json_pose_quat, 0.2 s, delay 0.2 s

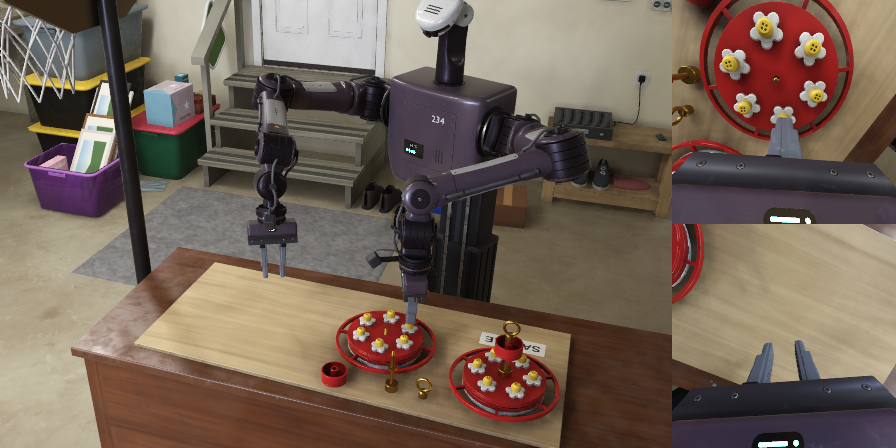R 592 -82 107, 13 16 -98, 77 -64 0, 28. L 491 236 82, 1 0 -100, -76 -64 0, 0. Base. Camera 1530 945 954, -66 -59 -46, -67 74 1
{"right": {"position": [0.592, -0.082, 0.107], "rotation": [0.044, -0.901, -0.421, -0.095], "gripper": 0.028}, "left": {"position": [0.491, 0.236, 0.082], "rotation": [0.002, -0.907, 0.421, -0.002], "gripper": 0.000}, "base": [0.000, 0.000, 0.000]}

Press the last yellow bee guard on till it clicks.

{"right": {"position": [0.594, -0.082, 0.106], "rotation": [0.044, -0.901, -0.421, -0.094]}, "left": {"position": [0.492, 0.236, 0.068], "rotation": [0.000, -0.907, 0.422, 0.001]}}
